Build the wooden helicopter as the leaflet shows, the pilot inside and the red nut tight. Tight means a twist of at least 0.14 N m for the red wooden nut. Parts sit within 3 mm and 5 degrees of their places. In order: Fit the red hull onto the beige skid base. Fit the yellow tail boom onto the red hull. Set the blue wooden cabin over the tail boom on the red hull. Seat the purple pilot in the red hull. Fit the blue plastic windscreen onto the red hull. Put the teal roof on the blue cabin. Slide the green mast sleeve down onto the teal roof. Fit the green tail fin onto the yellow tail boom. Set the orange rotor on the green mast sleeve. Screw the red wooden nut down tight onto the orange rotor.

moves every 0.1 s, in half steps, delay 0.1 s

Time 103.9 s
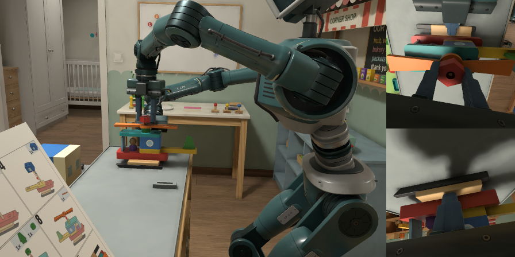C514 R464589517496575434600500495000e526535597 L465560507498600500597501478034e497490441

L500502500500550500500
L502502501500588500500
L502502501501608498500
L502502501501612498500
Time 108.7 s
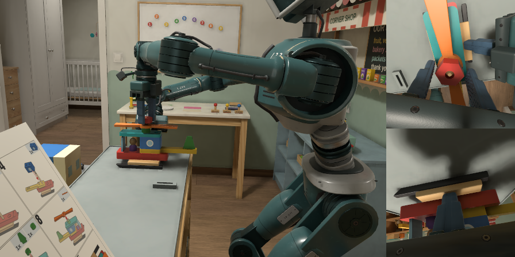C514 R464589517496575434600500495000e526535597 L465560507500600498534501594048e492507438

L500500500500382500500
L498500499500382500500
L497502500500382500500
L499500502498382499500e503486500
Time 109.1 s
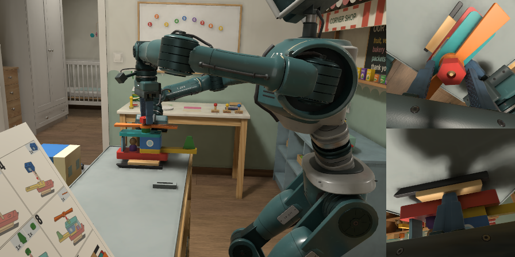C514 R464589517496575434600500495000e526535597 L465560507501600499459501591048e492506437

L500500500498384499500
L499500502499384502500
L500502500499384502500
L497502500498382499500
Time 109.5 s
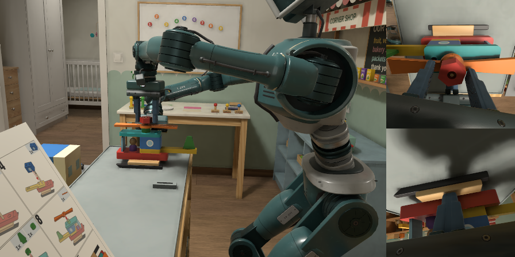C514 R464589517496575434600500495000e526535597 L465560507501600501401501516048e492504437

L497500500498382499500
L500500500500384500500
L500500500499384502500
L498500499500384500500e504478505
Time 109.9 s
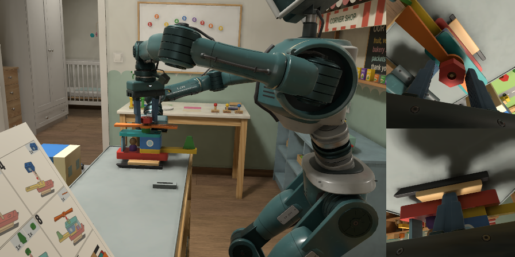C514 R464589517496575434600500495000e526535597 L465560508501600501418501443048e493502437

L499502502498384499500
L497500500498384499500
L498500499500384500500
L500500500499382502500
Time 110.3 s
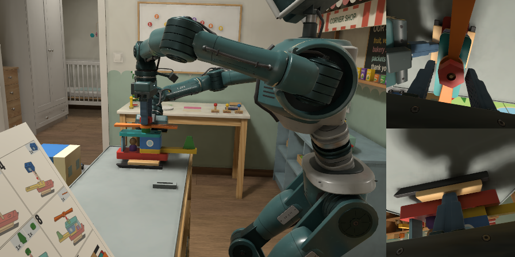C514 R464589517496575434600500495000e526535597 L465560507500600501501501400048e494498438

L500502500497382500500
L499500502498384499500
L498500499500386500460
L498500499500418500460
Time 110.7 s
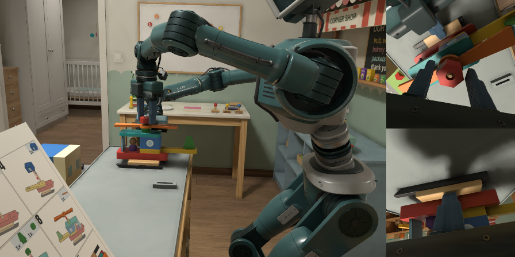C514 R464589517496575434600500495000e526535597 L465560507499600500578501437048e495494439

L500500500500462500460
L499502502500492500461
L500502500
hold
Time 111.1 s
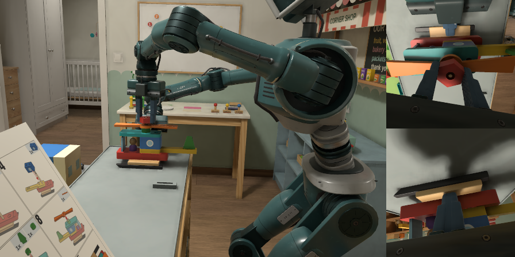C514 R464589517496575434600500495000e526535597 L465560507498600500595502470034e496493440

hold
L500502500500536500500
L500502500500582500500
L500502500500608500500
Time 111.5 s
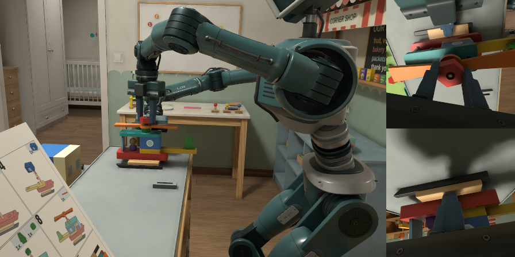C514 R464589517496575434600500495000e526535597 L465560507498600500592502460034e495493439

L500502500500616500500
L500502500501618498500
L500502500501618498500
L499502502501616498500
